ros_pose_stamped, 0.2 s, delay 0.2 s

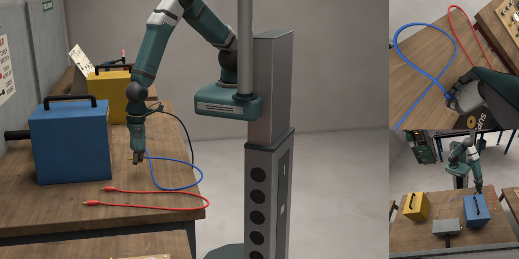R 248 402 916, 39 -39 -83, -44 72 -54, 11, tips 14 34 124, 20 59 125, 4 61 125. Base. Camera -631 1585 1507, 46 -83 -32, -88 -47 -3
pose: {position: {x: 0.2476, y: 0.4020, z: 0.9159}, orientation: {x: -0.276, y: 0.917, z: -0.253, w: 0.138}}
gripper: {position: 0.0111}
thumb: {thumb_x: 0.0141, thumb_y: 0.0343, thumb_z: 0.1235}
index: {index_x: 0.0196, index_y: 0.0594, index_z: 0.1248}
middle: {middle_x: 0.0042, middle_y: 0.0613, middle_z: 0.1247}
base: {forward: 0.0000, left: 0.0000, turn_left: 0.000}

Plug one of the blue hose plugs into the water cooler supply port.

pose: {position: {x: 0.2435, y: 0.4110, z: 0.9076}, orientation: {x: -0.310, y: 0.905, z: -0.252, w: 0.147}}
gripper: {position: 0.0000}
thumb: {thumb_x: 0.0179, thumb_y: 0.0609, thumb_z: 0.1124}
index: {index_x: 0.0200, index_y: 0.0426, index_z: 0.1180}
middle: {middle_x: 0.0041, middle_y: 0.0521, middle_z: 0.1212}
base: {forward: 0.0002, left: 0.0000, turn_left: 0.000}
